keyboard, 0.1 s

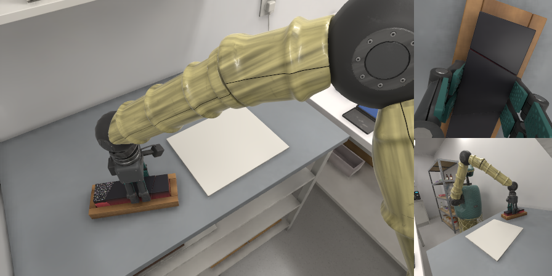R -198 652 375, 0 100 0, 16 0 -99, 54. Camera 1568, -2 76 64, 100 2 0

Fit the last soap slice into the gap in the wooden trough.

> z12
